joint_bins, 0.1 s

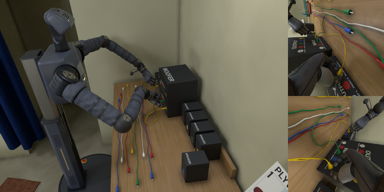R joints 51 25 -76 99 24 -52 -25, 572 2 100, 70 -19 -69, 7 98 -19, 7, tips 15 31 124, 16 63 125, 7 43 74, -10 40 66, -21 39 60. L joints 80 60 -120 75 -14 24 20, 603 378 59, 70 8 -71, 8 98 19, 8, tips 15 -30 124, 15 -63 125, 7 -44 74, -10 -40 66, -21 -39 59. Torso joints 723. Base. Camera 335 -1157 915, 10 84 -53, 98 -16 -7

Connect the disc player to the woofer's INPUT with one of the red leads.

122 134 132 137 119 121 139 1 129 133 126 129 122 126 128 128 128 128 128 128 128 129 127 129 132 126 140 130 109 135 2 128 123 126 129 133 126 129 128 127 128 128 127 128 128 128 128 128 128 128
